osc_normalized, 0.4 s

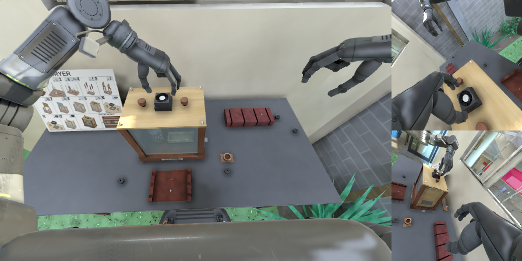R 384 -344 372, 12 17 -98, 56 80 21, 61, tips 15 9 125, 24 84 125, 6 84 126, -10 40 66, -22 39 60. L 440 92 317, 1 1 -100, 3 100 1, 61, tips 15 -8 125, 24 -84 126, 7 -84 125, -10 -40 66, -21 -39 60. Base. Head -2 54. Camera 90 -4 615, 54 -2 -84, -3 -100 0

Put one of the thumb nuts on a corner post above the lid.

[0.000, 0.000, 0.000, 0.000, 0.000, 0.000, -0.26, 0.000, 0.000, 0.000, 0.000, 0.000, 0.000, 0.000, 0.000, 0.000, 0.000, 0.000, 0.000, 0.000, 0.000, 0.000, -0.002, 0.003, 0.078, 0.000, 0.000, 0.000, -0.28, 0.000, 0.000, 0.000, 0.000, 0.000, 0.000, 0.000, 0.000, 0.000, 0.000, 0.000, 0.000, 0.000, 0.000, 0.000, 0.000, 0.000, 0.000, 0.000, 0.000]
